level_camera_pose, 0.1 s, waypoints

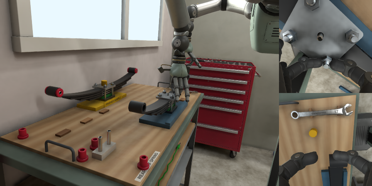R 281 155 1264, 1 100 0, 91 -1 -42, 23, tips 0 -21 128, 23 98 133, 0 20 131, -23 102 129. L 182 246 915, 0 100 -5, -18 5 98, 11, tips 0 16 128, 23 -79 145, 0 -12 130, -23 -80 144. Base. Camera 343, 1 26 97, 100 -5 0
R570539566501600500591499458023t500500500i500500500m500500500r500500500 L545561479500600495482505598011t500500500i500500500m500500500r500500500 B500500500

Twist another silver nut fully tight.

Rt500499500i500504496 L546562479500600495483505598000t500480485m500531474 B500500501
